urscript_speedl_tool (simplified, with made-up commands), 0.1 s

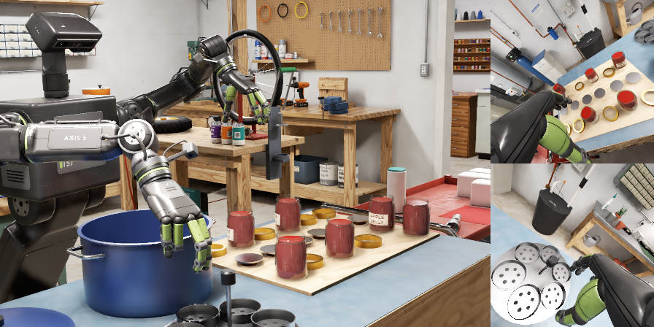R -114 349 1059, -1 100 1, 67 1 -74, 77, tips 15 1 124, 24 92 125, 6 92 126, -10 40 66, -21 39 60. L -11 186 1756, 0 100 0, -84 0 54, 96, tips 15 12 123, 21 -106 124, 4 -106 125, -13 -107 122, -28 -104 102. Base. Camera 1383, 0 17 98, 100 3 0

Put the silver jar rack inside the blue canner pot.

right: speedl(in_tool([0.134, 0.129, -0.026, -0.02, -0.01, -0.18]), a=5)
right: rq_move(52)
right: set_thumb([0.000, 0.000, 0.000])
right: set_index([0.000, 0.000, 0.000])
right: set_middle([0.000, 0.000, 0.000])
right: set_ring([0.000, 0.000, 0.000])
right: set_little([0.000, 0.000, 0.000])
left: speedl(in_tool([0.000, 0.000, 0.000, 0.00, 0.00, 0.00]), a=5)
left: rq_move(0)
left: set_thumb([0.000, 0.000, 0.000])
left: set_index([0.000, 0.000, 0.000])
left: set_middle([0.000, 0.000, 0.000])
left: set_ring([0.000, 0.000, 0.000])
left: set_little([0.000, 0.000, 0.000])
set_base([0.000, 0.000, 0.00])
